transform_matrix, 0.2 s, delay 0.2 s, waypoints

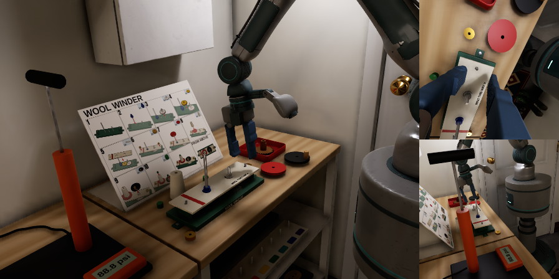R 447 142 98, -19 -2 -98, -97 -12 19, 45. Base. Camera -130 870 517, 66 -65 -37, -71 -70 -6
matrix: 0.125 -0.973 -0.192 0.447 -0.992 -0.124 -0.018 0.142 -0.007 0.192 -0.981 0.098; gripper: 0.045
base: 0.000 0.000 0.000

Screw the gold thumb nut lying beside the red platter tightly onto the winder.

matrix: 0.220 -0.964 -0.150 0.497 -0.975 -0.218 -0.033 0.075 -0.001 0.153 -0.988 0.068; gripper: 0.034
base: 0.001 0.000 0.000
